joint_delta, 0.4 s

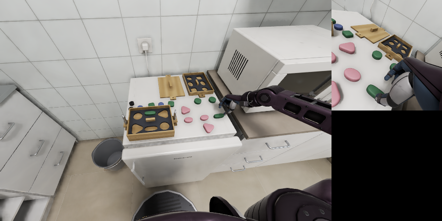R joints 79 86 -94 103 91 -37 14, 459 -359 62, -2 25 -97, 100 8 0, 20, tips 13 16 104, 13 62 105, 5 37 63, -8 34 56, -17 33 50. Torso joints 647. Base. Camera 126 -16 514, 64 -11 -76, -17 -99 0

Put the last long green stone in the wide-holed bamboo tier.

R473488485487492540497499t500500500i500500500m500500500r501500500l500500500 B500500500
